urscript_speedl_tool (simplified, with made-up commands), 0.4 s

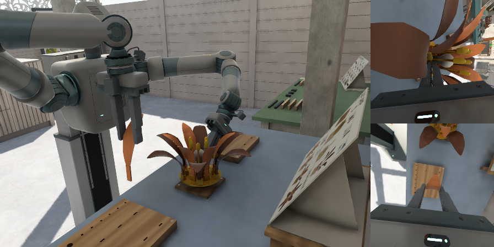R -158 271 663, 0 100 0, 83 0 -55, 45. L 46 485 935, -46 66 -59, -47 -75 -47, 5. Base. Camera 578, -2 34 94, 100 5 0

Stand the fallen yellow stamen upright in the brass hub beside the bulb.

right: speedl(in_tool([0.000, 0.000, 0.000, 0.00, 0.00, 0.00]), a=5)
right: rq_move(185)
left: speedl(in_tool([0.001, 0.017, -0.020, 0.06, 0.12, 0.01]), a=5)
left: rq_move(255)
set_base([0.000, 0.000, 0.000])
